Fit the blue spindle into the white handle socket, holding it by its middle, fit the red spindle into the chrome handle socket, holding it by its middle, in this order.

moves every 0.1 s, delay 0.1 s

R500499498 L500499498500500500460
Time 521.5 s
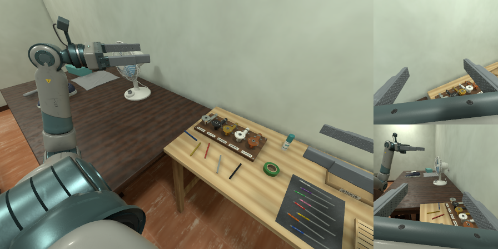C540 R568562317433507574574513566128e634611204 L458538396590507543543501410128e387611335

L502499502499501502460
L506501507498503505460
L514504518496506511460
L524508529493510517464
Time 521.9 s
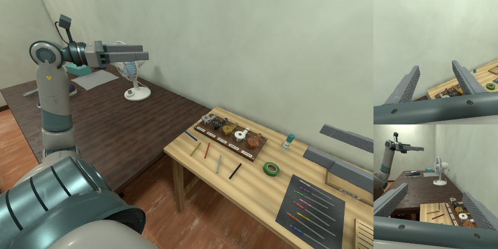C540 R568562316433507574574513566128e635611204 L459538398590510542542501409061e386609336

L533512538490513520500
L539515541489515520500
L541518538488514516500
L541520532489511511500e486411515
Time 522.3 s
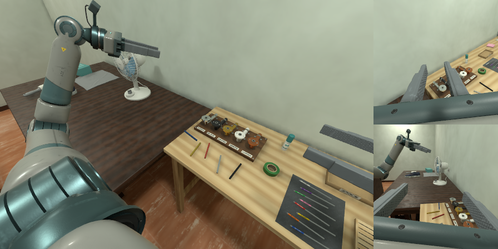C540 R568562316433507574574513566128e635611204 L470543410591533525527498404040e380588344

L541521527490509506500e488405508
L544526520491505498500e491420503
R500499498 L548532514490501490500
L547539506489496482500
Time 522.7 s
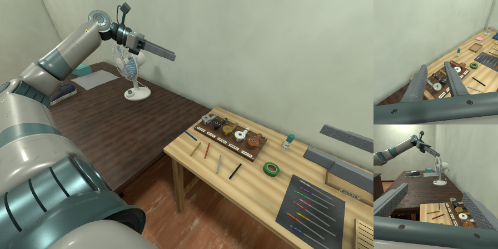C540 R568562316433507574574513566128e634611204 L484550419591540510516488402040e376558348

L542542498489491476500e500546496
L535543490488487472500e498584487
L528544482486484470500
L521544478485481471500
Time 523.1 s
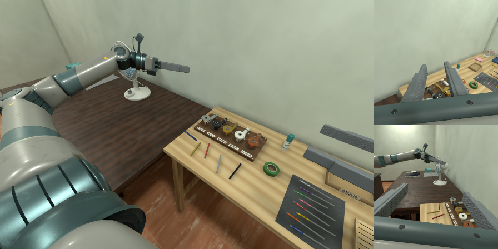C540 R568562316433507574574513566128e634611204 L497564419597518515520471406040e375563347

L515545476483478474500
L509546477480475477500
L504548478478473482500
L500548481476471487500e489489491
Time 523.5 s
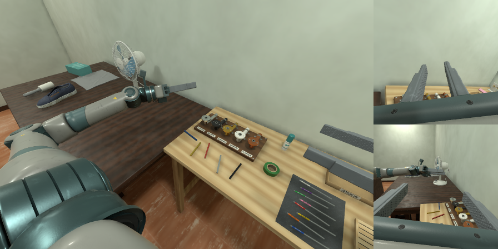C540 R568562316433507574574513566128e635611204 L503579412592496538530446421040e373589336

L497548484475470492500e496473509
L495546487474470498500e505470522
L493542491476473503500e514477527
L492536493478475507500e518491526
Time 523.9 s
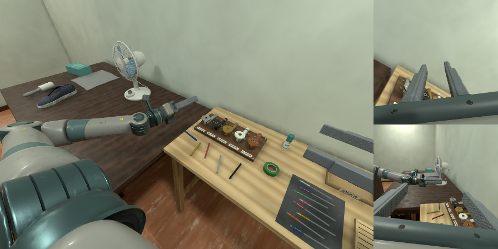C540 R568562317433507574574513566128e635611204 L503595407575502566544424452040e371584336

L492532495479478509500
L493529495480479511500
L494527495480480512500
L495527495480480514500
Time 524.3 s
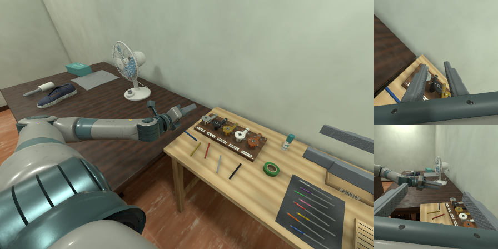C540 R568562316433507574574513566128e634611204 L500605406555525580560422484040e377584344

L496527496479480516500
L496527496478480518500
L496527496476479521500
L496527496474478523500
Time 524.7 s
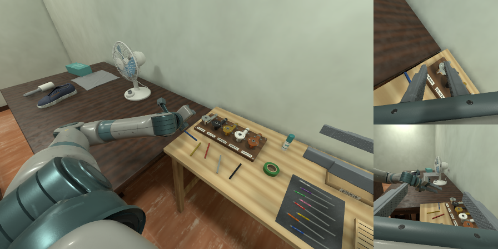C540 R568562316433507574574513566128e634611204 L498615405530552580573433516040e393598351

L497522496477481522500
L500516496481485519500e561493531
L499512497485489515500e537463534
L498509498487490514500e524442537
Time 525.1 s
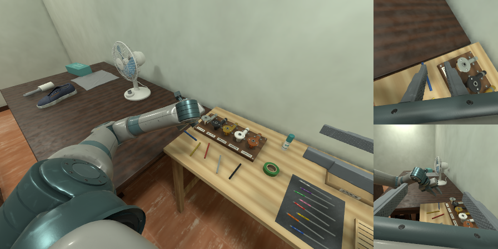C540 R568562316433507574574513566128e634611204 L498622404500574567580459545040e417605360

L496510499487490513500e521437534
L496511500485489515500e527440530
L496513500483489516500e532446525
L496513499483490516500e535454520
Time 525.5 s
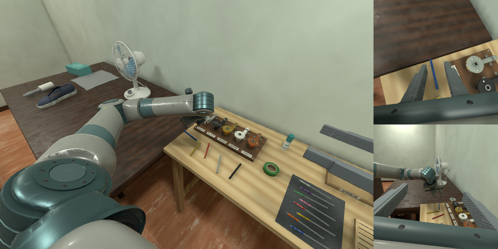C540 R568562316433507574574513566128e634611204 L497626404480581555579480558040e426587372

L497518499487492512500e527468513
L498521498492495508500e519480508
L498519499e510489504
L499512499e505494502
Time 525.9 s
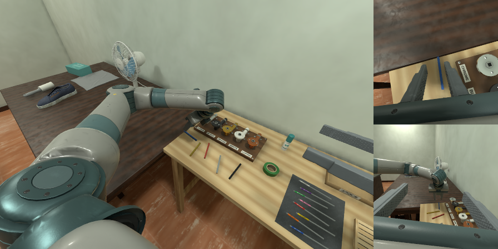C540 R568562316433507574574513566128e634611204 L496633404464584540574499567040e435574377

Le502496501
hold
hold
hold
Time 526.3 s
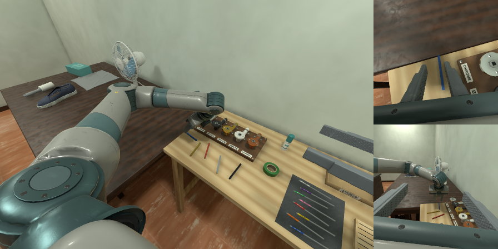C540 R568563316433507574574513566128e634611204 L496635404464584540574500567040e436573378

hold
hold
L499498498
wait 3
L500499499500500500480
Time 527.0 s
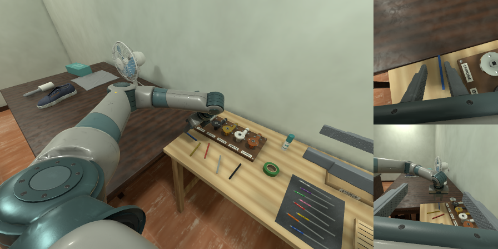C540 R568563316433507574574513566128e634611204 L496635404464584540574500567040e436572378

L501503501
L502509502e503499501
L502518504e507496502
L503524505
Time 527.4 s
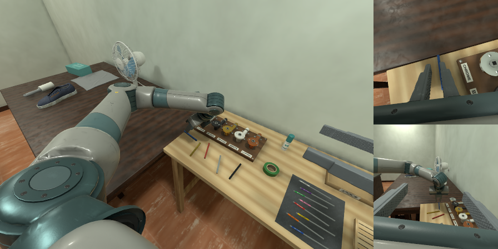C540 R568562316433507574574513566128e634611204 L497637404464584540574500567020e436573378

L503527505
L502526503
L500519501
L500511500
